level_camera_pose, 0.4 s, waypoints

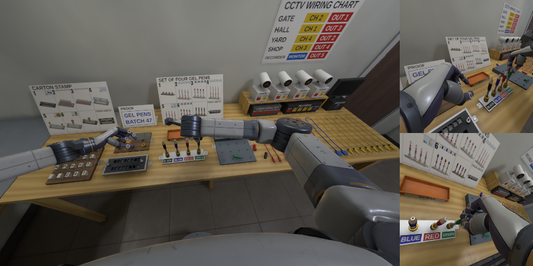R -6 517 415, 0 100 0, 36 0 93, 3, tips 14 38 124, 25 55 126, 6 57 125, -10 43 56, -22 42 51. L -305 480 372, 72 68 12, -13 30 -94, 10, tips 15 -29 124, 15 -64 125, 7 -44 74, -10 -40 66, -21 -39 60. Base. Head -7 49. Camera 655, 0 75 66, 100 0 0
R498629354500600500536500593003t500500500i500500500m500500500r500500500l500500500 L424620343572568512487530406010t500500500i500500500m500500500r500500500l500500500 B500500500 E500500

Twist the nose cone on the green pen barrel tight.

R498629354500600500536500593024t501490500i499513500m500510500r500499504l500498503 L424620343572569512486531406010m500500499
